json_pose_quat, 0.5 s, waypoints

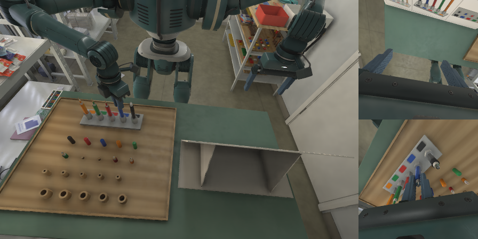R 435 -115 925, -1 0 -100, 57 82 0, 12. L 393 396 1043, 0 0 -100, 0 -100 0, 110. Base. Camera 842 98 1420, -60 3 -80, -7 99 9
{"right": {"position": [0.435, -0.115, 0.925], "rotation": [0.003, -0.297, -0.955, 0.000], "gripper": 0.012}, "left": {"position": [0.393, 0.396, 1.043], "rotation": [0.000, -1.000, 0.000, 0.000], "gripper": 0.110}, "base": [0.000, 0.000, 0.000]}

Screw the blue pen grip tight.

{"right": {"rotation": [0.003, -0.232, -0.973, 0.001], "gripper": 0.023}}
